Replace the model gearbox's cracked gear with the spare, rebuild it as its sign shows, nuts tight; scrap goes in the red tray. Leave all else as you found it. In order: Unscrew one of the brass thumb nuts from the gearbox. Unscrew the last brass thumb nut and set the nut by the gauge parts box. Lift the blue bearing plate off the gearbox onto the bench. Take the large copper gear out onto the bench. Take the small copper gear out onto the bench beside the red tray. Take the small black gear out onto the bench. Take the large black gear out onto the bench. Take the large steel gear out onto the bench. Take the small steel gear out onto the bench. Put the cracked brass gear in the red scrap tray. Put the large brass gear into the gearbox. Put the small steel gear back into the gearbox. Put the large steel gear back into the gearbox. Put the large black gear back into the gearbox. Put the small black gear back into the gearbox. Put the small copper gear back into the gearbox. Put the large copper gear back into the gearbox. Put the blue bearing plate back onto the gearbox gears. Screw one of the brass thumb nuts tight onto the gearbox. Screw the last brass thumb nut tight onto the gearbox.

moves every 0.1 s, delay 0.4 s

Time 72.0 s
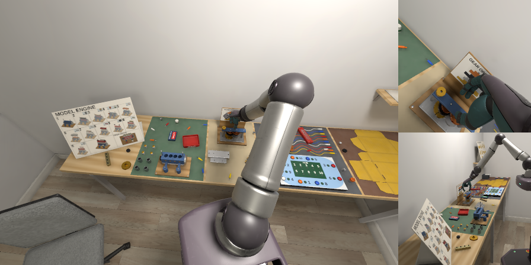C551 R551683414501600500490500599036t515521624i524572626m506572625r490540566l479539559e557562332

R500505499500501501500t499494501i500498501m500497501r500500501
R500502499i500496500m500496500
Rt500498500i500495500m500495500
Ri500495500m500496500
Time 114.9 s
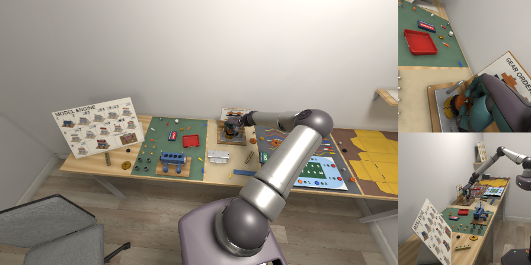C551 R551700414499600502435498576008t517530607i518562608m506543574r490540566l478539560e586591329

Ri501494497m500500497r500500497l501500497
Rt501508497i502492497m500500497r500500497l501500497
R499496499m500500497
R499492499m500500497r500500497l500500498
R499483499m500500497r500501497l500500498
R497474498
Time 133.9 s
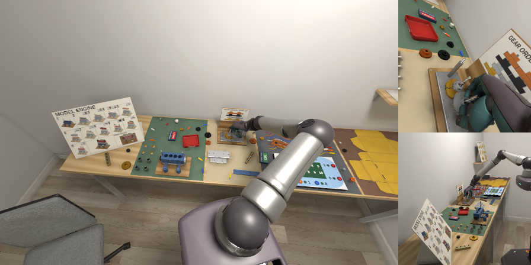C551 R561708413498600502435498576009t518529606i518562607m507544574r490540566l479539560e592599327

Rm500500497r500500497l500500498
R499498499m500500497r500500497l500500498
R499495499
R499489498m500500497r500501497l500501498
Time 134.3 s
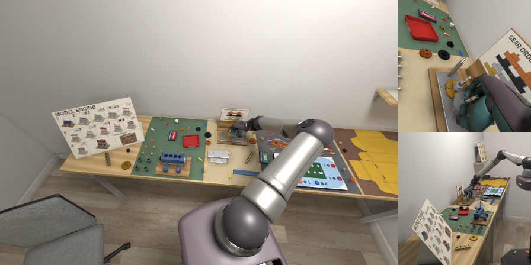C551 R561708413498600502435498576007t518531606i518562607m507544570r490540562l479539556e592600327

R499479498
R499470499m500500497
R499463499m500501498r499501499l500501499
R500460494
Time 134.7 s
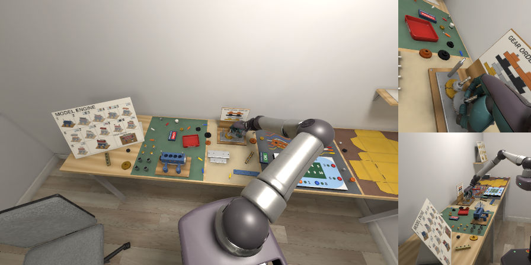C551 R561708413498600501435498576006t518531606i518561608m507544567r490540559l479539553e591599327

R501462486
R501470471r500501499l500501499
R502482453
R502496442
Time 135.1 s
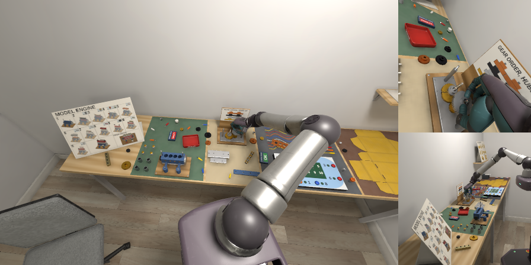C551 R561699413498600502435498576007t518531606i518561608m507545563r490541557l478541552e591593325

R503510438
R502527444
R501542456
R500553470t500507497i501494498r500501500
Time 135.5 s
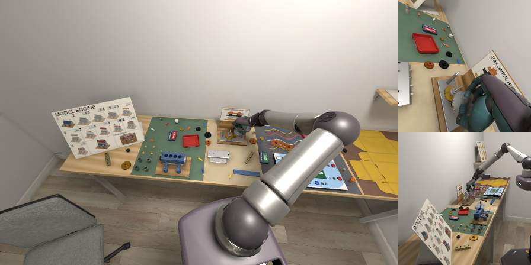C551 R561690403498600502435498576007t518531606i518561608m507545563r490542556l478542551e593583318

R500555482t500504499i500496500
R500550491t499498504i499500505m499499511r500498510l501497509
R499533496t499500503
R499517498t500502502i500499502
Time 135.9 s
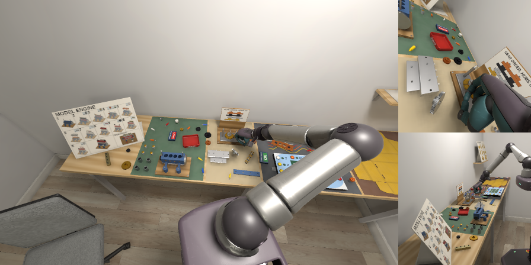C551 R562699387498600502435497576000t519539602i520552603m507545563r490542556l478542551e600583308

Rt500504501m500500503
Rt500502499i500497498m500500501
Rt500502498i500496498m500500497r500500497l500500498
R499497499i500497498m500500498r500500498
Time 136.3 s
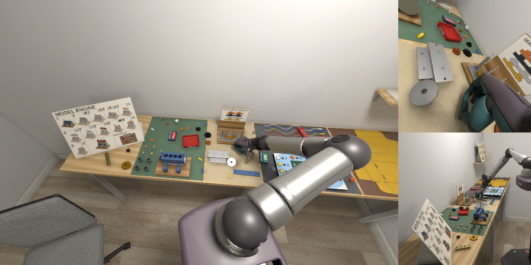C551 R562714384498600502435498576000t517539606i519552608m506543573r490540565l479539559e604597309

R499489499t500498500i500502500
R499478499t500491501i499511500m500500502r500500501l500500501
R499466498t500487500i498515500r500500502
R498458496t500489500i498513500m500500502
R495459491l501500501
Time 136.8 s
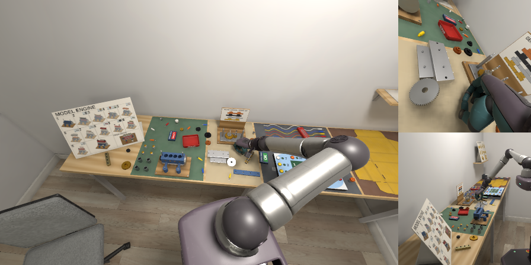C551 R562714384498600502435498576000t517540606i519551608m506543572r490541564l479539558e604598309

R492466487
R492478488
R495489492
hold
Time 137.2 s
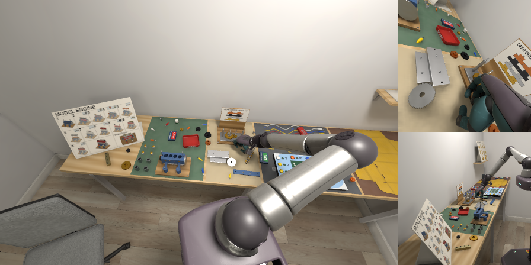C551 R562706383498600502435498576011t517528606i517565608m506543574r490540566l478539559e603590307

hold
hold
hold
Rt500497505i499504507
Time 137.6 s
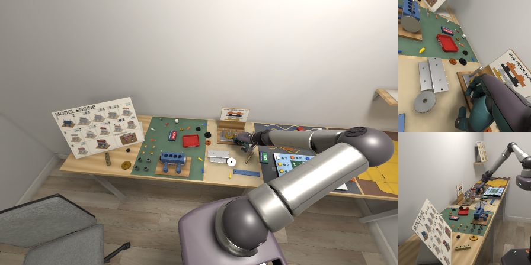C551 R560697380498600502435498576015t517526606i517568608m506543574r490541566l479539560e601582304

Rt500487514i497516515
Rt500473517i498529515
Rt500468511i500528508
Rt499477503i501517501
Rt498488498i501508498
Ri500503499
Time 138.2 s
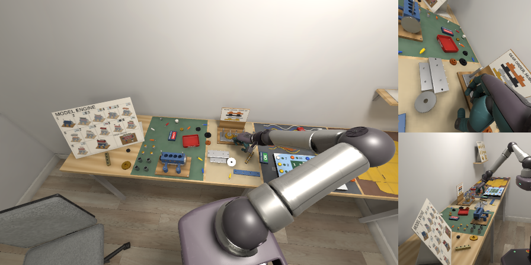C551 R560697380498600502435498576023t518521613i515575617m506543574r490541566l479539560e601582304

hold
Rt499499500
hold
hold
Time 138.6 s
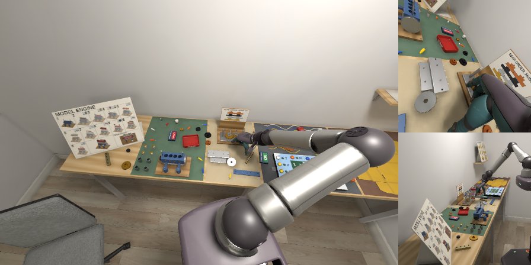C551 R560697380498600502435498576069t517490624i515603625m506543574r490541566l479539560e601582304

R496499489500506500500t500512502i500494502
R492499480500511500500i500489502
R489499472499516500500t500513500i500488501
R488499469499518499500t500508500i500489500
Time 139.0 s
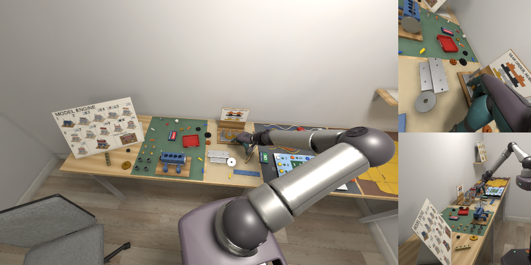C551 R560697380498600502435498576072t515487623i515606624m506543574r490541566l479539560e601582304

R488499468499519499500t500503500i500497500
R488499467500519499500t500502500i500497500
R488499467500519500500t500507500i500494500m500500499l500500499
R488500468499519500500t501516500i501486500m500500497r500500497l500500498
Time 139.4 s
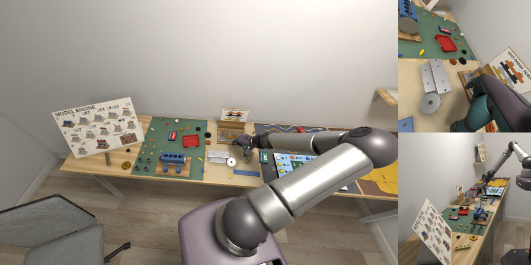C551 R558697376498600502443498582054t515500625i515594626m506543574r490541566l479539560e601579301

R489505469499519500500t500503500i500497500m500501500r500499500l500501500
R490511472499519499500t500494500i500505500m500500501r500500501l500500501
R492519479499519499500m500500502e510524507
R494525486499519499500e512535512
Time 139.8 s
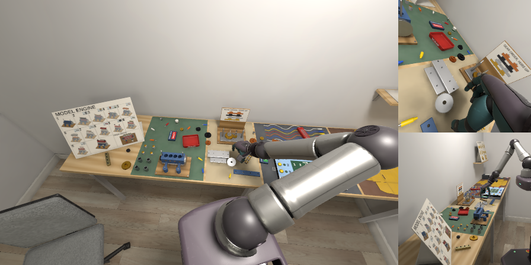C551 R555697366499600501461498592045t515506625i515588626m506543574r490541566l479539559e600575299

R497527492499514499500e511536513
R498525495e509531511
R499517498500503500500e505521507
R499509499
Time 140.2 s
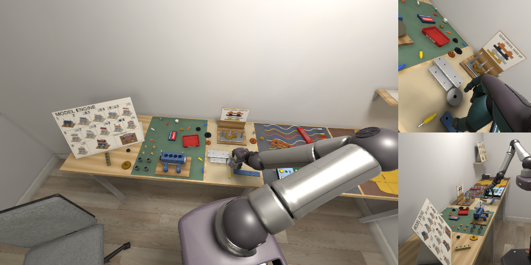C551 R551700357499600501482499598044t515507625i515587626m506543574r490540566l479539559e601577299

hold
hold
R500500499
hold
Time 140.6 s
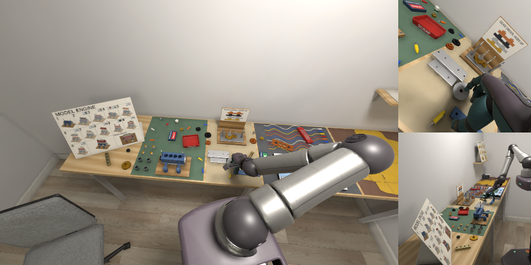C551 R551708355500600500494500600046t515505625i515588626m506543574r490540566l479539560e605588302

R499502499
R497505499
R496507499
R496509499
R499508499
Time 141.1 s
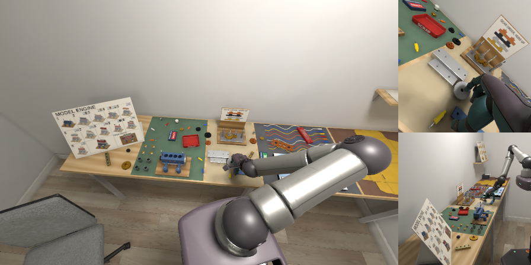C551 R551709355500600500494500600046t515505625i515588626m506543574r490540566l479539560e605589302

R504506500
R509503502
R512502503
R514502505
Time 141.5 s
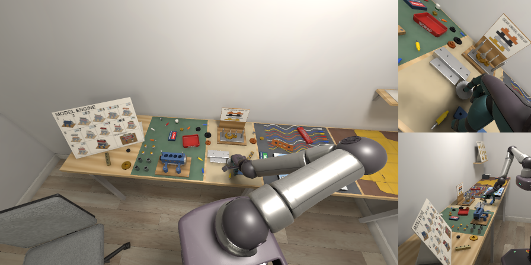C551 R550711355500600500494500600046t515505625i515588626m506543574r490540566l479539560e605591303

R516502508
R516501512
R516501516500501499500i499500500
R514500519i499500499
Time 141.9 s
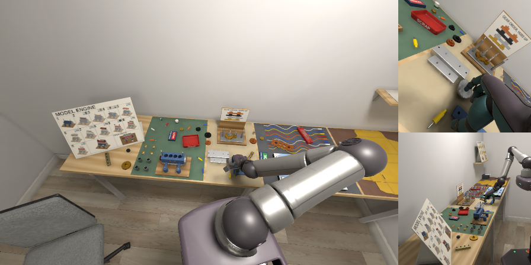C551 R552712356500600500494500600046t515505625i516588626m506543574r490540566l479539560e606592303

R513500520e496497506
R510500520i499502499e496498507
R508499519
R506499516i499503500
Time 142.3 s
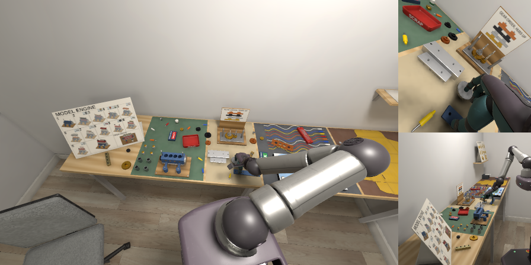C551 R557713360500600500494500600046t515505625i515587626m506543574r490540566l479539560e606591302

R504499511
R502498506
R501495502i500502501
R500491499
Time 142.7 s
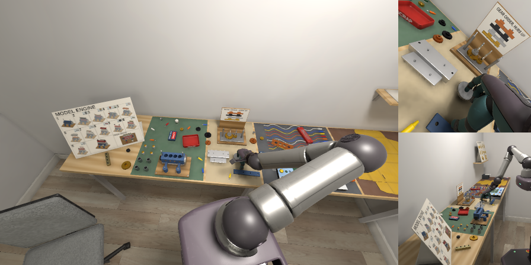C551 R561713366500600500495500600046t515505625i515587625m506543574r490540566l479539560e604590304

R500487498
R500488497i501499500
Ri501498500
R500496498
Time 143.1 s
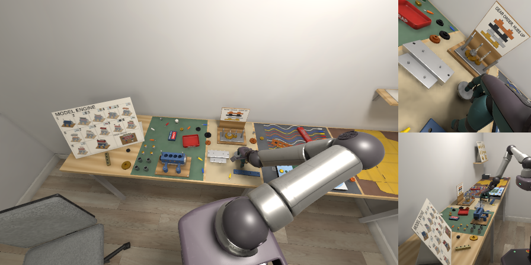C551 R562712368500600500495500600047t515505625i514590625m506543574r490540566l479539560e603589306

R500498499
hold
hold
R498500503500500493500t500498500i500502500
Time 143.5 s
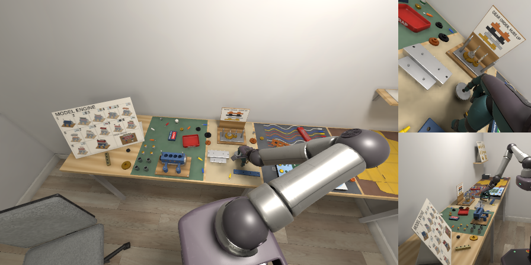C551 R562709368500600500495500600046t515505625i515589626m506543574r490540566l479539560e602585305

R496502506501500486500t500503500i500497500m500500499r500500499l500500499
R494503510501500479500t500502500i500498500m500501500r500499500l501500500e471494544
R494503511501500477500t500503500i500498500m500500499r500500499e465497548
R495503511501500476500t500498500i500501500m500500501r500500501
R495503510501500476500t500503500i500497500m500499500r500501500
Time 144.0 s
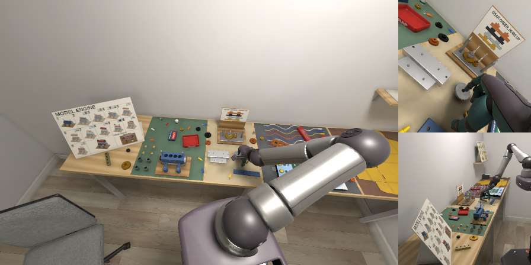C551 R562709368502600500495500600047t515505625i515589626m506543574r490540566l479539560e601584306

R495503510502500475500t500508500i500492500m500500497r500500497l500500498
R495503510502500475500t500509500i500491500m500500497r500500497l500500497
R495503510502500475500t500497500i500504500m500500501r500500501l500500501e460516540
R496504510501500476500r500500502l500500502e461520536
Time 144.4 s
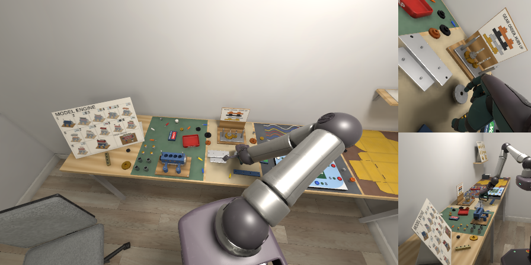C551 R562710372525597501495500600044t515506625i515587626m506544574r490540566l479539559e592583320

R496504510501500476500e460523534
R496505510501500477500r500500501e463524530
R496505507501500482500e470521523
R498506503501500488500
